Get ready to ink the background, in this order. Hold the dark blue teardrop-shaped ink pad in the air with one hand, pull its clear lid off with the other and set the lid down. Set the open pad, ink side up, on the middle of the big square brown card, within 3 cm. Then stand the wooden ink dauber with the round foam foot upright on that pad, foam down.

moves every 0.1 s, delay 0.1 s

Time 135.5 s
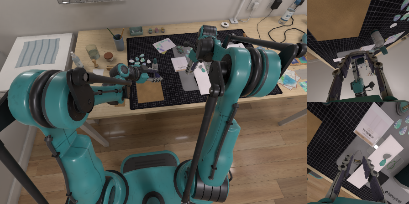C561 R554672399496600505581501559031e548562303 L502664382563562546450488586049e457556282

R498526496 L477529478
R499519498 L488524488496500498500
R499511499 L495517495
R499506499 L498510498
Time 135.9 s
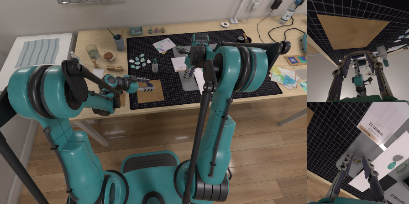C561 R553681396500600500581500559031e547565307 L493673373568561542449499586049e452559288

L499504499499500500500
hold
hold
hold
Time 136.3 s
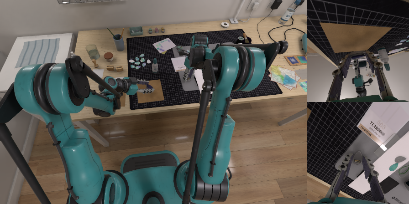C561 R553683396500600500581500559031e547566308 L492676373568561541449500586049e452561291

hold
L500499499
hold
hold
R500500499500500500517 L500499500
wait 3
